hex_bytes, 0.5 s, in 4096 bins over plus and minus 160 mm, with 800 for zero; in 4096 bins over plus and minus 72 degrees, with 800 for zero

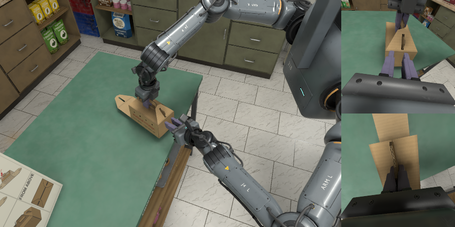R -116 784 713, -10 99 9, 66 0 75, 8. L -14 770 594, -58 38 72, 78 0 63, 22. Base. Camera 919, -1 77 64, 100 2 0

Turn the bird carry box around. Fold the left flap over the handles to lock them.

7DD75A6E589C802378FFF53B80340D8077687FEC53800800800
